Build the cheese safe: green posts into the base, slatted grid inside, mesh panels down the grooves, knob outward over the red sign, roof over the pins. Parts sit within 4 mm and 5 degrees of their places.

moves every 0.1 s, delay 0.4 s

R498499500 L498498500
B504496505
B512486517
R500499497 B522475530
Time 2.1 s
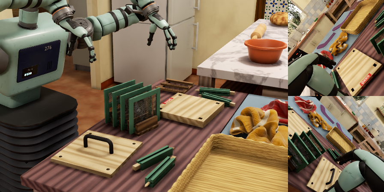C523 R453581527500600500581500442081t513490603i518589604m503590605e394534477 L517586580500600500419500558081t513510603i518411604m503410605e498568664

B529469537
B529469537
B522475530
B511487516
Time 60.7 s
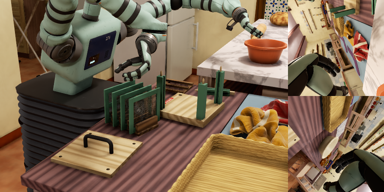C523 R487583489418533453554513416033t512516604i518562605m503562605e449523519 L617588626572556459539515591034t512484604i518438605m503437605e538562710

Re503502499 L451503486516494510500e511514487
L463498492512488506500e509514489
L473494496508485503500e508513490
L482492498504485501500e507512491
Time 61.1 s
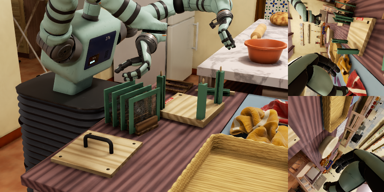C523 R487583489418534453554513416033t512516604i518562605m503562605e449523519 L585594607543583464551510586034t512484604i518438605m503437605e543566705

L489492499500487500500e505511494
L493493500499490500500e503508496
L495495500499495500500e502504497
hold
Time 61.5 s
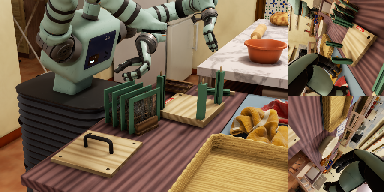C523 R487583489418534453554513416033t512516604i518562605m503562605e449523519 L570594605541590486533499594034t512484604i518438605m503437605e546571701

L499498500
L500498500500500499500
hold
L499501500
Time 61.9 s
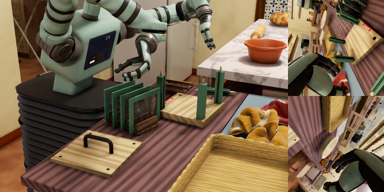C523 R487584489418534453554513416033t512516604i518562605m503562605e449523519 L568592605542590490521500598034t512484604i518438605m503437605e548574700

L498509500
L498520501
L499530501
L500538501
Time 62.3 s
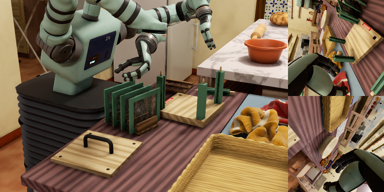C523 R487583489418534453554513416033t512516604i518562605m503562605e449523519 L568592604543590491521500598034t512484604i518438605m503437605e548574700

L499542501
L499542501
L499537500
L499530500
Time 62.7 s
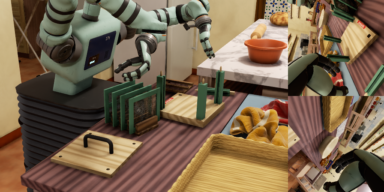C523 R487583489418534453554513416033t512516604i518562605m503562605e449523519 L568603605543590490521500598034t512484604i518438605m503437605e547578701

L498522500501499500500
L498515501
L499506501
L499500500
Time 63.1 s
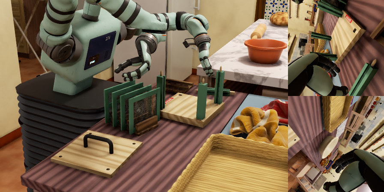C523 R487583489418534453554513416033t512516604i518562605m503562605e449523519 L568621605543590490521500598034t512484604i518438605m503437605e546586703

hold
hold
hold
hold
